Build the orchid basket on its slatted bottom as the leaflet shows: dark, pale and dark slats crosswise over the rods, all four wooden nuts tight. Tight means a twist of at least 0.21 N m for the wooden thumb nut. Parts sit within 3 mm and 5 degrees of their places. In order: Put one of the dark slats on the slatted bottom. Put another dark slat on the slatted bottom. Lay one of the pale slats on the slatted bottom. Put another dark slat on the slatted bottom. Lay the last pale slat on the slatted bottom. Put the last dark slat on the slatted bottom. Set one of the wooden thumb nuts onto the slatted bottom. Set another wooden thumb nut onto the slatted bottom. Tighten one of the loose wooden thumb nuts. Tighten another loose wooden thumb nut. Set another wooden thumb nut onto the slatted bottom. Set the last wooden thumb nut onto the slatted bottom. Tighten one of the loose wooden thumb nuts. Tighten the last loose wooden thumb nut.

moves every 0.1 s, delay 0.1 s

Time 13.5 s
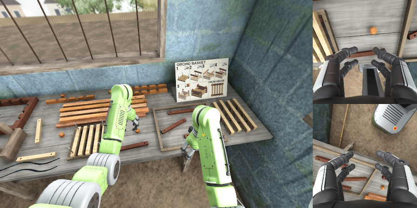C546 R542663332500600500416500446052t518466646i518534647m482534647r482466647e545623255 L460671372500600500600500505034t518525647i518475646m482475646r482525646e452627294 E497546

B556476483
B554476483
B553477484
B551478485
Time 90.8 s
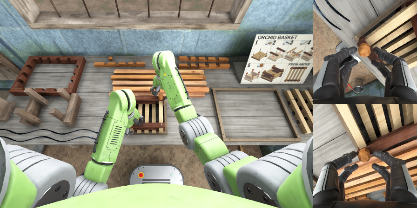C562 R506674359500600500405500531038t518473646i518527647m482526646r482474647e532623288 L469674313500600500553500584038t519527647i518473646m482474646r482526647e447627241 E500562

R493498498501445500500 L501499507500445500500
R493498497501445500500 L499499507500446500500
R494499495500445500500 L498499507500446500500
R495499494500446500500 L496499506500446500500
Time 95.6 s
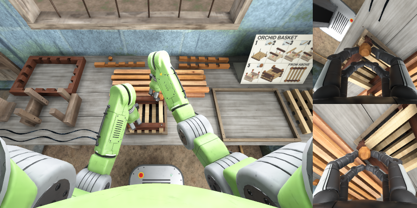C562 R502674359500600500422500438025t519479647i518520647m482507642r482493642e531621288 L469674317500600500459500591024t519520646i518480646m482494642r482507642e448628245 E500562

R508500502500555500500m500500501r500500501 L502499491500555500500
R509500500500555500500 L501499491500555500500t500489496i500515495m500501499r500498499
R509500499500555500500t500510497i500488496 L499499491500555500500
R508500497500555500500t500509497i500489496m500501500r500499500 L497499491500555500500t500490497r500499500
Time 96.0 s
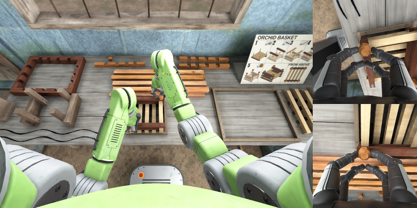C562 R505674360500600500400500506025t519479647i518520647m482508643r482493643e532623289 L469674314500600500531500595024t519520646i518479646m482493642r482507642e447625242 E500562

R508500495500555500500t500508497i500490496m500502500r500498500e502505499 L496499492500555500500e498484491
R507500493500556500500i500491497m500503500r500497500e504505496 L494499494500555500500m500501500e499489493
R506500492501556500500m500502501e504506494 L493499495500555500500t500491497i500515495e499500495
R504500491500555500500t500510497i500487496m500498500r500502500 L492499496500555500500e500502496
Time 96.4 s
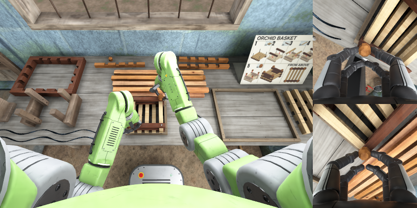C562 R508675358500600500438500578025t518479646i518521647m482510643r482490643e533626287 L467675312500600500591500541024t519520646i518479646m482493642r482507642e446620238 E500562

R502500491500553500500t500512496i500483494m500494498r500506498e501504498 L492499498500554500500t500492497i500513496m500499500r500501500e501500498
R501499492500546500500t500512496i500482493m500493497r500507497e502504494 L493499500500546500500
R500499493500535500500i500483494m500496498r500504498e501504495 L495500500500535500500t499493497i500512496
R500500496500520500500t500510497i500484495m500499500r500501500e500503497 L497499500500520500500
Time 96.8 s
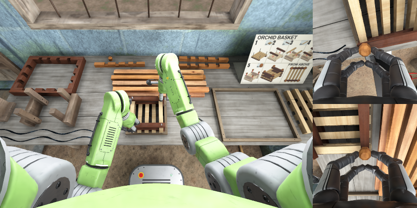C562 R509674355500600500507500600025t518480646i518521647m482507642r482494642e534628284 L464674311500600500595500469025t519520647i518479646m482492642r482508642e446620237 E500562

Rt500509497i500485495m500501500r500499500e500501499 L499499499t500491497i500514495m500501500r500499500
R500499499i500486495r500499500 Lt500489496i500516494m500503499r500497499
Rt500508497i500487496m500501500r500499500 Lt500488495i500517493m500505498r500495498
R500499499500499500500t500506498i500490497 Lt500491497i500513496m500503499r500497499
R500499500500496500500t500502499i500497499 L501499499501496500500t500497499i500504499m500501500r500499500
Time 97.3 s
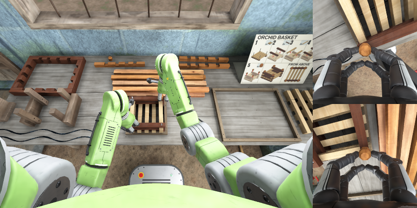C562 R509674355500600500518500598025t518480646i518521647m482508643r482492643e534629284 L463674311500600499591500458024t519520646i518480646m482493642r482507642e447619237 E500562

R500500500500491500500t500499500i500501500 L502499498501491500500t500501500i500499500m500498500r500502500
R500500501501484500500t500499500i500501500m500501500r500499500 L503499498500485500500t500502500i500499500m500498500r500502500
R500499503501477500500t500498500i500502500m500502500r500498500 L504499498500477500500t500502500i500499500m500497500r500503500
R500499505500464500500t500498500i500502500m500503500r500497500 L506499499500463500500t500502500i500498500m500497501r500503501
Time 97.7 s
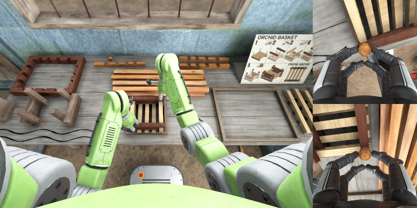C562 R509674355500600500504500600028t518479647i518523647m482508643r482492643e534628284 L464674311500600500596500471028t519522646i518478647m482492642r482508642e446620237 E500562

R499499507500451500500t500495500i500505500m500509501r500491501 L508500500500451500500t500505500i500495500m500491502r500509502
R497499506500446500500t500495500i500504500m500513503r500487503 L509500501500446500500t500504500m500487503r500513503
R495500505500446500500t500498500i500502500m500513503r500487503 L508499502500445500500t500502500i500498500m500487503r500513503
R493499504500446500500m500509502r500491502 L507499504500446500500m500491502r500509502
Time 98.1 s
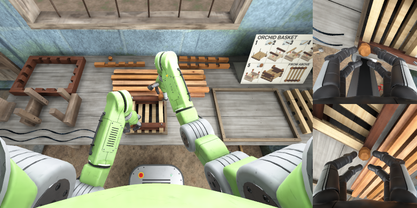C562 R508674358500600500441500581037t518474647i518527647m482516644r482484644e533626287 L467674312500600500593500537037t519526646i518474647m482484644r482516644e446623238 E500562

R493499503500445500500m500505501r500494501 L505500505500446500500m500495501r500505501
R493499502501445500500m500503501 L504499506500445500500m500497501r500503501
R492499500501445500500r500498501 L503499507500445500500
R492499497500445500500 L501499507500445500500
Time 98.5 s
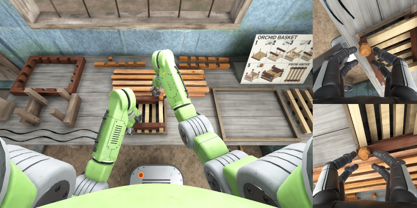C562 R505674360500600500401500511038t518474647i518527647m482525646r482474646e532623288 L469674314500600500535500594038t519527646i518473647m482475646r482525646e447628242 E500562

R492499496500445500500 L500500507500445500500r500501500
R493499494500445500500 L498500507500445500500
R495499493500446500500 L496499506500446500500
R496499492500446500500 L495499505500446500500
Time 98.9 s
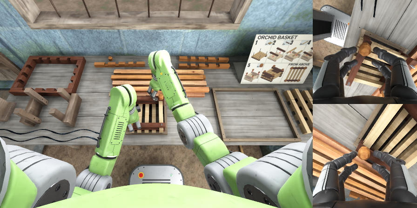C562 R502674359500600500426500433038t518474647i518527647m482526647r482473647e531620288 L469674318500600500454500589037t519527646i518473647m482474647r482526647e449632246 E500562

R497499491500445500500 L494499504500445500500
R499499491500445500500 L493499503500445500500e501502504
R501500491500445500500e501496497 L492499501500445500500e500499501
R503500491500445500500e503495492 L492500499500446500500
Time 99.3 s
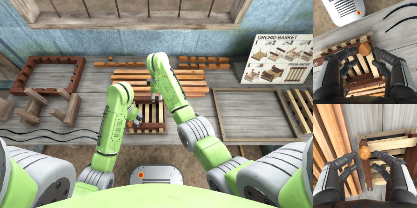C562 R500674355500600500499500400038t518474647i518527647m482526647r482473647e531619285 L466674320500600500403500525037t519527646i518473647m482474647r482527647e449635248 E500562

R504499491501446500500 L492500498500446501500
R505499492500446500500 L493499496500446500500
R507499494500445500500 L494499494500445500500
R508499496500445500500 L495499493500445500500
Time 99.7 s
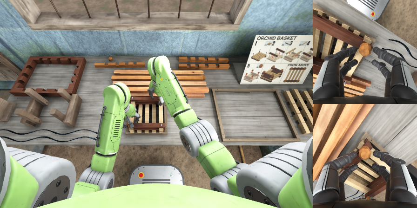C562 R502675352500600500574500432038t518474647i518527647m482526647r482473647e532618281 L463675319500600500416500446037t519527646i518473647m482474647r482527647e449637248 E500562

R509500497500445500500 L496500492500445500500
R509499498500445500500 L498500491500446500500
R508499499500447500500 L499499491500447500500
R507499501500455500500 L500500492500455500500
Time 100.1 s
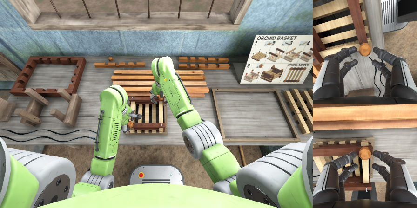C562 R505675351500600500600500510038t518474647i518527647m482526647r482473647e534615279 L461675316500600501484501401037t519527646i518473647m482474647r482527647e449640245 E500562

R505499502500465500500 L501500494500465500500
R503500501500481500500 L501499497500481500500
R501500500500494500500 L501499498500494500500
hold
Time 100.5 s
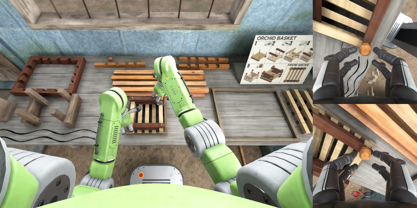C562 R507675352500600500582500558038t518474647i518527647m482526647r482473647e535613280 L461675314500600501536500407037t519527646i518473647m482474647r482527647e448640243 E500562

hold
Rt501503500i500496500m500497500r500503500 L500500499t500498500i500503500m500503500r500497500
Rt501505500i500494500m500495500r500505500 Lt500495500i500505500m500505500r500495500
Rt500505500i500494500m500495500r500505500 Li500505500m500505500r500495500
Rt500505500i500494500m500495500r500505500 Lt500495500i500505500m500505500r500495500
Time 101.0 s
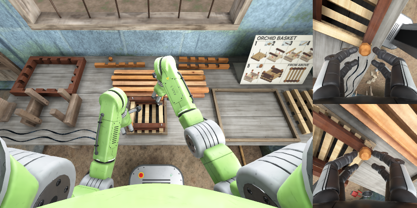C562 R507675352500600500581500559030t519477647i518523647m482523647r482477647e535613280 L461675314500600500537500407031t519523646i518476647m482477647r482523647e448640243 E500562

Rt500502500i500498499m500498500r500502500 Lt500495500i500505500m500505500r500495500
Rt500509497i500485495m500487496r500513496 Lt500495499i500508498m500507498r500493498
Rt500518492i500473488m500476489r500524489 Lt500486494i500522491m500520492r500480492
R500499499t500520491i500469485m500474487r500526487 Lt500478490i500532484m500528485r500472485
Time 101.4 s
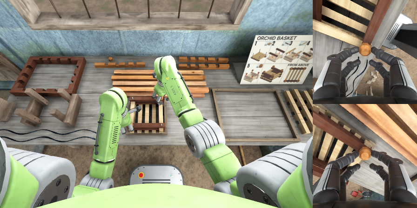C562 R507675352500600500581500558026t519480647i518522647m482517646r482482646e535613280 L461675314500600500536500407026t519521647i518478647m482483646r482518646e448640243 E500562

R500498499501502500500t500517492i500472487m500487493r500513493 L500499500500502500500t500482492i500528487m500518491r500482491
R498498498501513500500t500517494i500473490m500491497r500509497 L500499501500513500500t500482493i500527489m500511496r500489496
R496498497500526500500i500475491m500493498r500507498 L499499503500526500500t500483494i500524491m500508498r500492498
R494498497500539500500t500515495i500476491m500494498 L500499505500540500500t499485495i500522492m500507498r500493498
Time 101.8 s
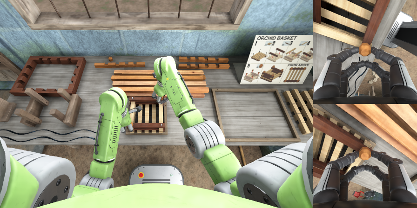C562 R507675352500600500586500551024t519481646i518521646m482505641r482494641e535614279 L461675314500600500528500404024t519520646i518480646m482495641r482506641e448640243 E500562

R493499497500550500500t500513495i500478491m500496498r500505498 L501499506500550500500t499486495i500520493m500505498r500495498
R492499499500554500500t500511496i500481493m500499499r500502499 L502499507500554500500t500488496i500517494m500502499r500498499
R492499500500555500500t500509497i500484495m500501501r500499501 L504499506500555500500t500490497i500515495m500500499r500501500
R493499502501555500500t500508497i500486495m500502501r500497501 L506499505500555500500t500491497i500513496m500498500r500502500
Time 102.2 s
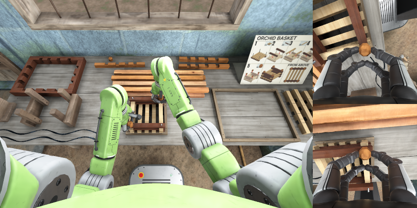C562 R504675351500600500599500484024t518481646i518521647m482506642r482494642e534616280 L461675317500600500460500409024t518520647i518480647m482494643r482506642e449638246 E500562

R493499503501555500500t500508497i500487496m500503501r500497501 L507500504500555500500t500492498i500511497m500497501r500502501
R494499504500555501500t500507498i500488496m500503501r500497501 L508500503500555500500r500502501
R496499506500555501500 L508499501500555500500t500492497m500499501
R498499507500555500500 L508500499500554499500
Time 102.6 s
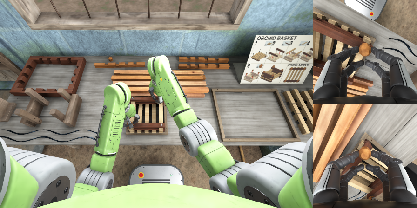C562 R501675353500600500554500416025t518480647i518521647m482509643r482491643e532619282 L464675320500600499405499469025t519521647i518480647m482491643r482509643e449634248 E500562

R499499507500555500500 L509500498500555499500
R501499507500555500500 L508500496501555500500i500510497m500499500
R503499506500555500500 L508500495501554500500i500511497m500501500r500499500
R504500506500555500500 L507499494500555500500t500491497i500512496
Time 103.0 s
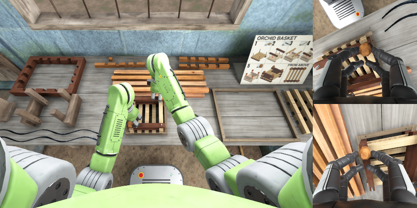C562 R501675357500600500474500404025t518479647i518521647m482510644r482490644e531621286 L467675319500600500414500550025t519521647i518480647m482491644r482509644e449631247 E500562

R505500505500555500500 L505499492500555500500t500490497i500513496m500502499r500498499
R507499503500556500500 L504500491500555499500
R508499502500555500500t500509497i500490497 L503500491500555499500i500512496
R508500500500555500500 L500499491500555500500t499491497r500501500
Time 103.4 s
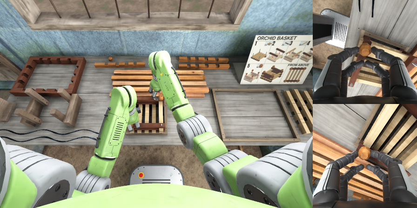C562 R503675359500600500411500455025t518479647i518520647m482510644r482490644e531623288 L469675316500600500480500598025t519521647i518480647m482492643r482508643e448628244 E500562

R508500498500555500500 L499500491500555500500
R508499497500555501500 L498500491500554500500m500499500
R508500495500556501500m500499500r500501500 L496499492500555500500
R507500493500556500500e502505498 L494500493500555500500e498485492
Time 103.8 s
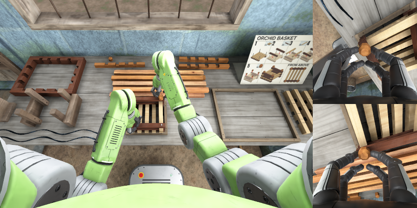C562 R506675360500600500407500536025t518479647i518520647m482510644r482490644e532625288 L469675313500600500559500581025t519520646i518479647m482492643r482509643e447624240 E500562

R506499492500555500500e503505495 L493500495500555500500t500491497i500514496m500501500r500499500e499490493
R504500491500555500500e503506493 L492500496500555500500r500498500e500500496
R502500491500553500500e502506494 L492499497500553500500e501501497
R501499492500546500500 L493500499500546500500r500499500e501500499
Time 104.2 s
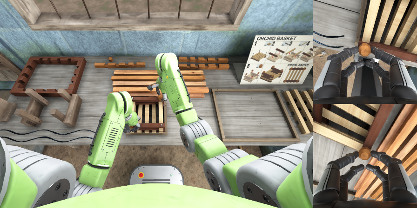C562 R509675357500600500465500594025t518479647i518520647m482509644r482490644e534628286 L466675311500600500599500510025t519520646i518479647m482492643r482508643e446621237 E500562

R500499493500536500500e500503498 L495500500500536500500e501500501
R499500495500520500500i499490497m500501500r500499500 L497499500500520500500t500492497i500512496m500499500r500501500
Lt500493498m500498501r500502501
Ri499490497 Li500511497
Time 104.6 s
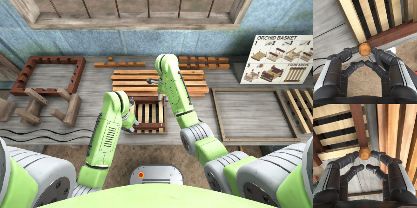C562 R509675355500600500518500598025t518480647i518521647m482509644r482490644e534630284 L463675312500600500591500458025t519520646i518479647m482492643r482508643e446620236 E500562

Ri499490497
R500499499500499500500t500506498i499492498 L500500499500499500500t500494498i500509497
R500499500500496500500t500502499i500497499 L501500498500496500500t500498500i500503500
R500500501500491500500t500499500i500501500 L501500498500492500500t500501500i500499500
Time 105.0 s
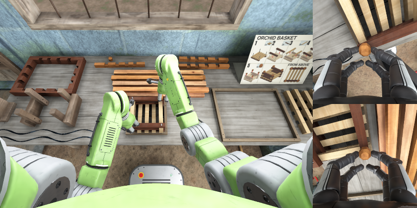C562 R509674355500600500517500599026t518480647i518521647m482510644r482490644e534630284 L463675312500600500591500459025t519520647i518479647m482491644r482509644e446620237 E500562

R500499502500484500500t500499500i500501500m500501500r500499500 L502500498500484500500t500501500i500499500m500499500r500501500
R500499503500476500500t500498500i500502500m500503500r500497500 L504500498500475500500t500502500i500499500m500498500r500502500
R499499505500462500500t500498500i500502500m500503500r500497500 L506499499500461500500t500502500i500498500m500497500r500503500
R498499507500449500500t500495500i500505500m500509501r500491501 L508499500500449500500t500506500i500495500m500491501r500509501
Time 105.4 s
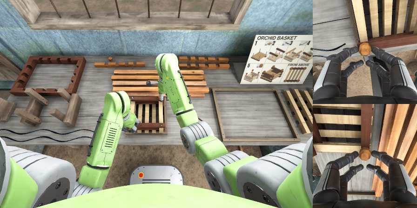C562 R509675356500600500486500599030t518477647i518523647m482512644r482488644e534629285 L465675311500600500599500489029t519523647i518477647m482490644r482510644e446622237 E500562

R496499506500444500500i500504500m500511502r500489502 L509500502500443500500m500487502r500513502
R495499506501443500500i500502499m500511502r500489502 L508499504500442500500t500502499i500498499m500488502r500512502
R494500504501443500500 L507499505500443500500m500492501r500508501
R493499502500444500500m500504501r500496501 L506499505500443500500t499499500m500495501r500505501
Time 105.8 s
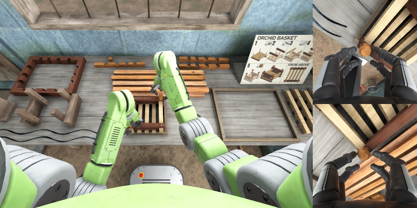C562 R507674359500600500417500555038t518473647i518527647m482523646r482477646e533625287 L468674313500600500573500568038t519527647i518473647m482477646r482523646e447626239 E500562

R492499501500444500500 L504499506500442500500
R492499499500443500500m500502501r500498501 L502500507500442500500
R492499497500443500500 L500500508500442500500
R492500495500444500500 L499499508500443500500
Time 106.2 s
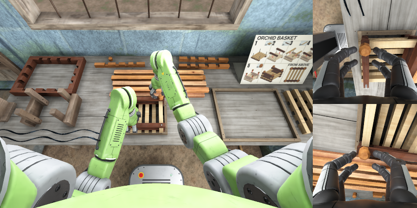C562 R503674360500600500407500462038t518473647i518527646m482526647r482474647e531622288 L469675316500600500483500599037t518526647i518473646m482474646r482526647e448631245 E500562

R493499494500443500500 L497499507500443500500
R495499493500443500500 L495500505500443500500
R497499491500443500500 L494499504500442500500
R498499490500444500500 L493499503500442501500e501503505
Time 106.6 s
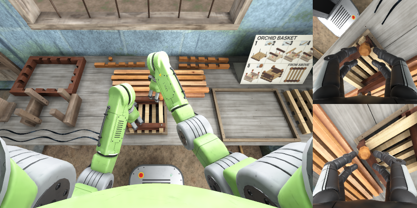C562 R501674357500600500459500409038t518473647i518527646m482527647r482473647e530621287 L468675319500600500420500560037t518526647i518473646m482474646r482526647e449634247 E500562

R500499490500443500500e500497496 L492499502500442501500e500498502
R502500490500443500500e501501497 L492499500500443500500e500498499
R504500491500443501500e501503497 L492500497500443500500e499501497
R505499492500443501500e502503497 L492500495500442500500e499500496
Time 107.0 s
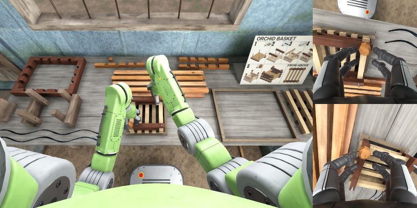C562 R501676353500600500543499410038t518473647i518527646m482527647r482473647e531621284 L464675320500600500403500476037t518526647i518473646m482474646r482526647e449636248 E500562

R507499493501443500500e502503498 L493500494500442500500e499500494
R508499494501445500500e502503496 L495499493500444500500e499500494
R507499496500453500500e502503498 L497499493500452501500e499499494
R506499498500464500500 L498500494500463501500e499500495
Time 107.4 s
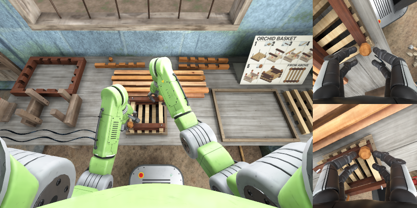C562 R503675351500600500596500471038t518473647i518527646m482527647r482473647e533623281 L461675318500600500454500411037t518526647i518473646m482474646r482526647e449636246 E500562

R503500499500480500500 L499500497500480500500
R501500499
R500499499500499500500 L500499499500499500500
hold
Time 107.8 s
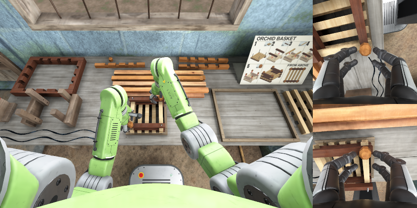C562 R504675351500600500600500496038t518473647i518527646m482527647r482473647e534623280 L461675317500600500479500402037t518526647i518473646m482474646r482526647e448636244 E500562

hold
R501500499500502500500t500504500i500498500m500497500r500503500 L501499499500502500500t500497500i500502500m500502500r500497500
R501500499500503500500t500509500i500492500m500491500r500509500 L501499500501503500500t500491500i500508500m500508500r500492500
R500499499500503500500t500512500i500488500m500488500r500512500 L501500500501504500500t500488500i500512500m500512500r500488500
